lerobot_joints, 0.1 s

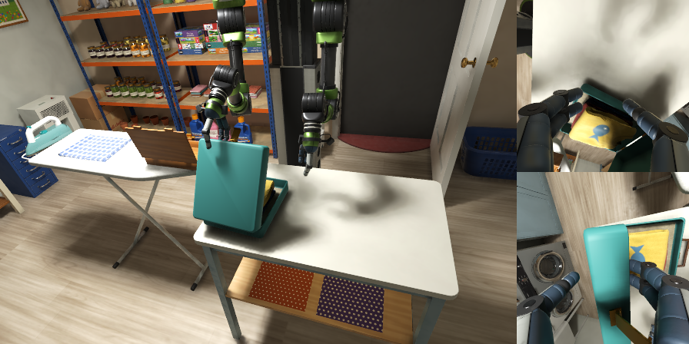R joints -23 24 112 -22 -79 -163, 644 -50 317, 35 0 -94, -93 3 -35, 66, tips 0 -42 145, 12 41 146, -12 41 147. L joints 5 3 121 -2 -87 -158, 512 233 172, 1 -21 -98, 92 39 -8, 57, tips 0 37 145, 12 -36 146, -12 -36 147. Torso joints 665. Base. Camera 1419 519 846, -72 -38 -58, -39 91 -12
{"right_j1.pos": -22.7, "right_j2.pos": 24.0, "right_j3.pos": 112.3, "right_j4.pos": -21.5, "right_j5.pos": -78.6, "right_j6.pos": -162.5, "right_grip.pos": 53, "right_thumb_x.pos": 0.0, "right_thumb_y.pos": -42.3, "right_thumb_z.pos": 145.0, "right_index_x.pos": 11.5, "right_index_y.pos": 41.3, "right_index_z.pos": 146.5, "right_middle_x.pos": -11.5, "right_middle_y.pos": 41.1, "right_middle_z.pos": 146.6, "left_j1.pos": 4.8, "left_j2.pos": 3.3, "left_j3.pos": 121.0, "left_j4.pos": -2.4, "left_j5.pos": -87.2, "left_j6.pos": -157.8, "left_grip.pos": 45, "left_thumb_x.pos": 0.0, "left_thumb_y.pos": 37.4, "left_thumb_z.pos": 145.3, "left_index_x.pos": 11.5, "left_index_y.pos": -36.3, "left_index_z.pos": 146.4, "left_middle_x.pos": -11.5, "left_middle_y.pos": -36.2, "left_middle_z.pos": 146.6, "t1.pos": 665.4, "forward.pos": 0.0, "left.pos": 0.0, "turn_left.pos": 0.0}

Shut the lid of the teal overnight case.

{"right_j1.pos": -24.4, "right_j2.pos": 18.1, "right_j3.pos": 117.1, "right_j4.pos": -24.0, "right_j5.pos": -75.1, "right_j6.pos": -160.6, "right_grip.pos": 52, "right_thumb_x.pos": 0.0, "right_thumb_y.pos": -42.2, "right_thumb_z.pos": 144.9, "right_index_x.pos": 11.5, "right_index_y.pos": 41.0, "right_index_z.pos": 145.6, "right_middle_x.pos": -11.5, "right_middle_y.pos": 40.7, "right_middle_z.pos": 147.1, "left_j1.pos": 4.8, "left_j2.pos": 3.3, "left_j3.pos": 121.0, "left_j4.pos": -2.4, "left_j5.pos": -87.2, "left_j6.pos": -157.8, "left_grip.pos": 45, "left_thumb_x.pos": 0.0, "left_thumb_y.pos": 37.9, "left_thumb_z.pos": 145.3, "left_index_x.pos": 11.5, "left_index_y.pos": -36.0, "left_index_z.pos": 146.4, "left_middle_x.pos": -11.5, "left_middle_y.pos": -36.5, "left_middle_z.pos": 146.5, "t1.pos": 665.4, "forward.pos": 0.0, "left.pos": -0.1, "turn_left.pos": 0.0}
